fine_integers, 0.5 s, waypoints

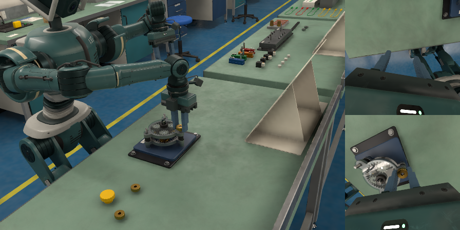R 527 -3 95, 1 0 -100, 99 -14 1, 27. L 272 326 186, 19 -8 -98, -36 -93 0, 61. Base. Camera 1059 -863 669, -48 74 -46, 85 52 -6
52656,-307,9465,23667,20576,56,2658,27207,32645,18618,30318,-5595,3147,6131,0,0,0

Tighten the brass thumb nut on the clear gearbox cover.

52585,-345,9352,31028,4469,190,1546,27189,32646,18623,30319,-5596,3149,6131,12,-1,3
